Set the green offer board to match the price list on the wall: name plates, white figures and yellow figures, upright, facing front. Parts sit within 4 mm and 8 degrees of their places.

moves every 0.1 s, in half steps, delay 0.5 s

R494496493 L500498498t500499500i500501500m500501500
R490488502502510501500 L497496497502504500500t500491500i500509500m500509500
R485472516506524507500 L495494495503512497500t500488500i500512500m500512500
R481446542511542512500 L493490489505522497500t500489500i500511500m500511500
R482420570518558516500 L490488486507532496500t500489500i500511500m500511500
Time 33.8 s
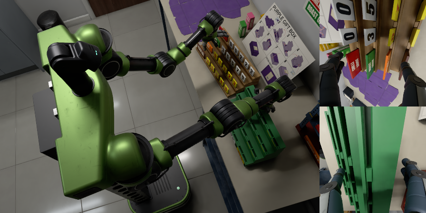C563 R582803380500600500594500533126t500425646i512574647m488574647e529717342 L541803501537588530415545474126t500575645i512426647m488426647e467759437

R491408589524558513500 L492484483509538496500t500489500i500511500m500511500
R505408596528546505500 L491484482511540495500t500489500i500511500m500511500
R516420591530530495500e493512506 L493482479512542497500t500489500i500511500m500511500
R524434579530514487500e485546499 L492482477510542500500t500489500i500511500m500511500
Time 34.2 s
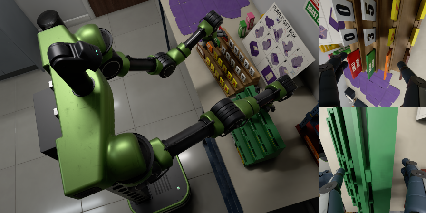C563 R581801382498600502597501526126t500425646i512574647m488574647e530716342 L541803501539587530414546478112t500565646i512436647m488436647e466759436

R524448564530504478500e482564500 L494480475510544500500t500489500i500511500m500511500
R527456549528496472500e483560496 L495480472511544501500t500489500i500511500m500511500
R524462537527490469500 L497478472513546501500t500489500i500512500m500512500
R523466527525486467500 L497478470513546503500t500488500i500512500m500512500
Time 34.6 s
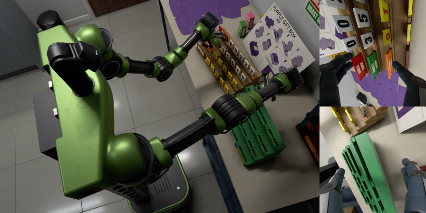C563 R581787398495599516600506497126t500425646i512574647m488574647e531709343 L540800499547585525413549499087t500553646i512449647m488449647e463763434

R521468519524482465500 L496478468511546503500t500488500i500512500m500512500
R519470512522482464500 L498478467512544505500t500487500i500513500m500513500
R515472502521480462500 L500480467512544505500t500488500i500513500m500513500
R513472493519478460500 L502480467512544505500t500493498i500505499m500505499
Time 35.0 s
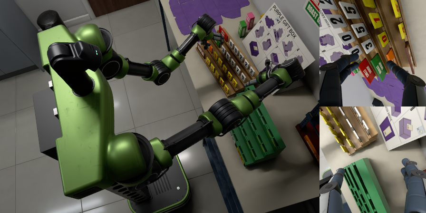C563 R587778410507595531600494494126t500425646i512574647m488574647e528718343 L539797495552583517416548524061t500539646i512462647m488462647e459767431

R511472485519476458500 L502480465512546505500t500497499i500502499m500502499
R506474476516476457500 L504480464512546507500t500494498i500505498m500505498
R503476468516474457500 L504480464512546507500t500488496i500510497m500510497
R496476460514472455500 L505480464512544507500t500501500i500500501m500500501
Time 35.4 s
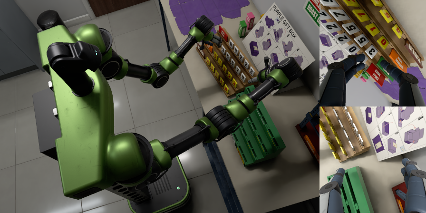C563 R591773414522587545597474502126t500425646i512574647m488574647e524729341 L539794490554584509424544548031t500524646i512476647m488476647e457769428

R492478450511472454500 L505482462512544507500t500496499i500503500m500503500
R486480442507470453500 L509482461512544507500t500506503i500497502m500497502
R481482433505468453500 L509482461510546508500
R477484423503466452500 L509482461510546508500
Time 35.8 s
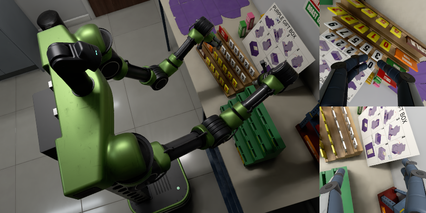C563 R593769412535575557587451511126t500425646i512574647m488574647e520740337 L540791484552585501439537570018t500517644i512483646m488483646e455770426

R470488413498464451500 L511482460510546508500
R461494402494464450500 L510482458512544507500
R454498390490462451500 L512482458512544505500
R446506380486458450500 L512482456512544505500
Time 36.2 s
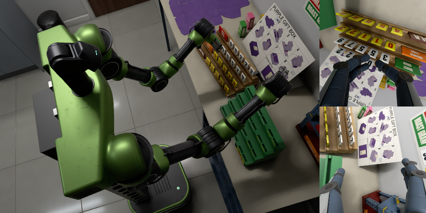C563 R592765404542561567568429521126t500425646i512574647m488574647e513752330 L541789478547588494457529586014t500515644i512485646m488485646e455771424

R439512369480454451500 L514484455512546505500
R431522361474454455500 L513484453511546503500
R425530356471454458500 L515484453511546503500
R421538355469454464500 L513484452511544503500
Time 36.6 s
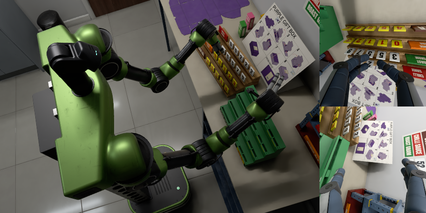C563 R588763392543550575544416532126t500425646i512574647m488574647e505763321 L542786472541590488478523595018t500518646i512484647m488484647e456771422

R419542357466454469500 L515484451509546504500
R418546360463454476500 L514484449509546502500
R416550362462456480500 L514484449511546501500
R415554364461456485500 L514484447510546500500
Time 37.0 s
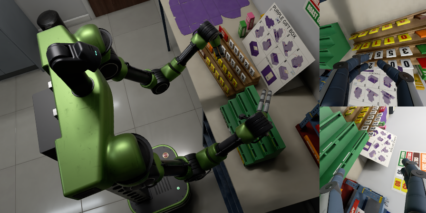C563 R577765368536548580505413550126t500425646i512574647m488574647e493773309 L545784464534593484506515599018t500518646i512484647m488484647e457771420

R414556367463458491500 L513484443510546500500
R412556369464456495500 L512484441510546498500
R409556372465456500500 L514484441510546498500
R407556375466456502500 L512484439509544496500
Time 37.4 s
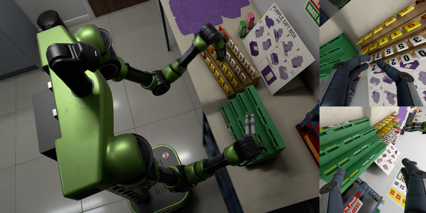C563 R562773344524558578475426563126t500425646i512574647m488574647e479780300 L547781455527594481532510594018t500518646i512484647m488484647e459771418

R404556377468456506500 L511484437507546496500
R402556378471456509500 L509484436507546494500
R397556381474454513500 L508484434509546494500
R395556384475454516500 L506484433508546492500
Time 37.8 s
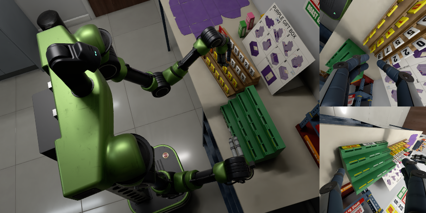C563 R549781325512571569457441568126t500425646i512574647m488574647e466782295 L549779447523595480553505585018t500518646i512484647m488484647e459771416

R397554393479454515500 L505484435506542492500
R412546412485460514500 L503486446504536493500
R435534438491470513500 L502490458503526495500
R463520466
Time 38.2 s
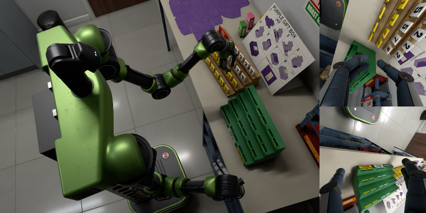C563 R531792301492583554439452564126t500425646i512574647m488574647e454783294 L551776435519596479576499565018t500518646i512484647m488484647e459772413

L500496490500506498500
hold
hold
hold
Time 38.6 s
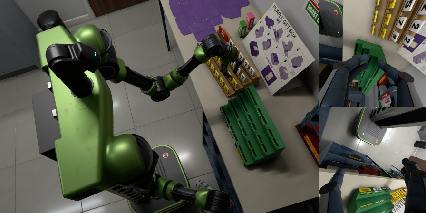C563 R514800284473587541429453552126t500425646i512574647m488574647e445783297 L552774425518596479589493546018t500518646i512484647m488484647e459772410

hold
hold
R498498499 L496498501
L494498501
R496498499
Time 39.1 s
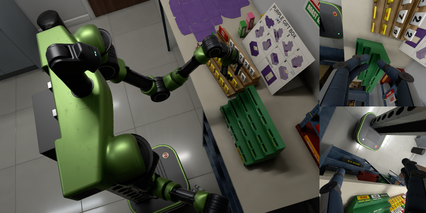C563 R511802281469587538428452550126t500425646i512574647m488574647e443783298 L553773423518596478591492541018t500518646i512484647m488484647e459772409

L496498499
hold
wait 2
B500501500
B501507500
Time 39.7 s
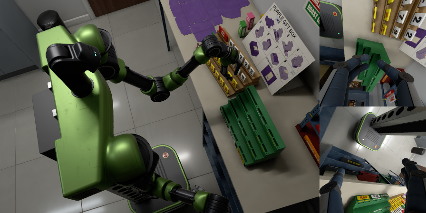C563 R511802281468587538428452550126t500425646i512574647m488574647e444783298 L552773423519596478591492542018t500518646i512484647m488484647e459772410

B503517499
B506528498
B508538497
B510547497
B511555497
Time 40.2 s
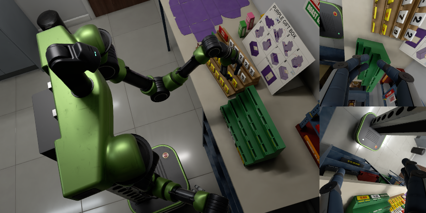C563 R510802281468587538428452550126t500425646i512574647m488574647e443783298 L552773423519596478591492542018t500518646i512484647m488484647e459772410

B512560497
B513565496
B514568495
B514570495
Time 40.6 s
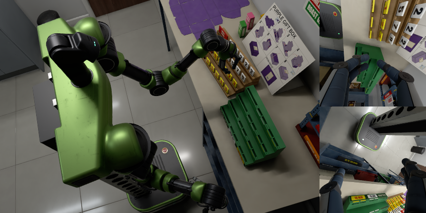C563 R508802293469587539428452550126t500425646i512574647m488574647e441783308 L551773434518596478591492541018t500518646i512484647m488484647e457772420

R499498502 B514570496
B514569496
B513566496
B512561496
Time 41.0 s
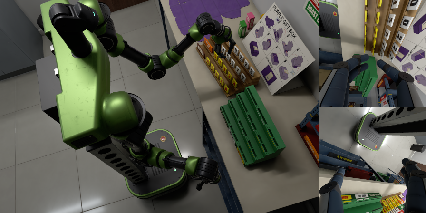C563 R504802318469587539429452551126t500425646i512574647m488574647e438783332 L548773459518596478591492540018t500518646i512484647m488484647e455772444

B511555497
B510548497
B508539497
B506530498
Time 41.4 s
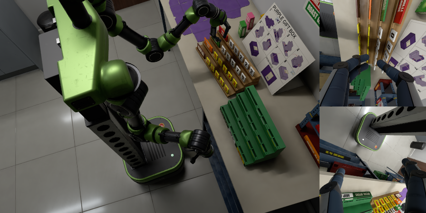C563 R500802346470587539429452552126t500425646i512574647m488574647e434783361 L546773487518596478592492539018t500518646i512484647m488484647e452772472

B504520499
B502510500
hold
hold
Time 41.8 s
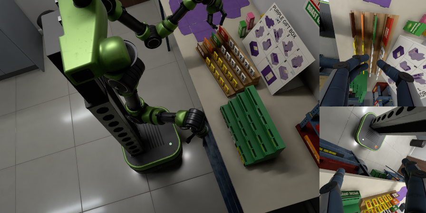C563 R497802368470587539430452553126t500425646i512574647m488574647e431783385 L544773508518596477592492538018t500518646i512484647m488484647e450773496

hold
hold
hold
hold
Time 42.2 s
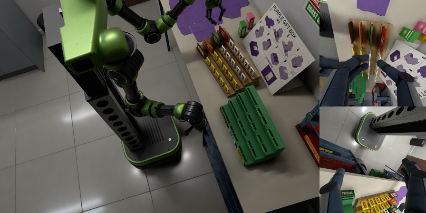C563 R496802375470587539430452553126t500425646i512574647m488574647e430783394 L543773515518596477592492538018t500518646i512484647m488484647e449773505

R498506500e502508500 L496506501e500506500
R498522499e502522500 L498520499e500522500
R498542499e500540500 L497540497e500540500
R498556499e498550500 L498556499e498552500
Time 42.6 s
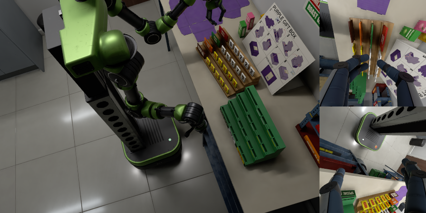C563 R496802374470587539430452553126t500425646i512574647m488574647e430783394 L543773514518596478592492538018t500518646i512484647m488484647e449772505

R498562500e496554501 L498562500e496556499
R498558500e498554500 L498560500e498554500
R498554500e500554500 L498554500e500554500
R498544500e505554497 L498544500e506550501
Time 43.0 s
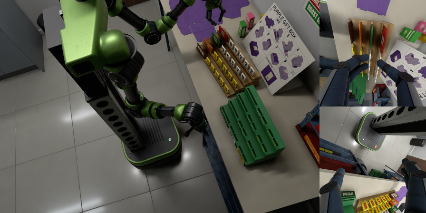C563 R496804374470587539430452553126t500425646i512574647m488574647e430784394 L543775514518596477592492538018t500518646i512484647m488484647e449774505

R498528500e505542497 L498526500e507538502
hold
hold
hold
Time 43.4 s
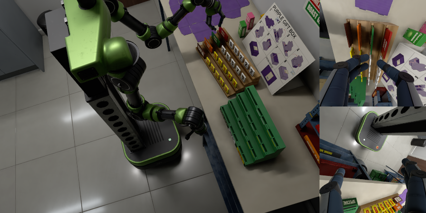C563 R496814374470587539430452553126t500425646i512574647m488574647e429792394 L543786514518596477592492538018t500518646i512484647m488484647e449783504

L494510501
L492522502
L493538504
L493546504
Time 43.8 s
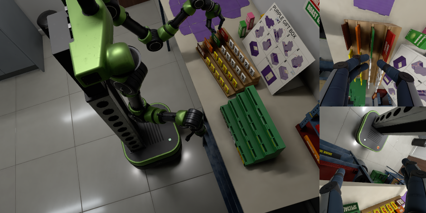C563 R496819374470587539430452553126t500425646i512574647m488574647e430800394 L543790514518596477592492538018t500518646i512484647m488484647e450789505

L493544504
L492538502
L496522501
hold
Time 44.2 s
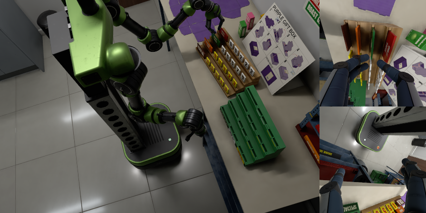C563 R496819374470587539430452553126t500425646i512574647m488574647e430800394 L543792514518596478592492538018t500518646i512484647m488484647e449790505

hold
hold
L498500499
hold
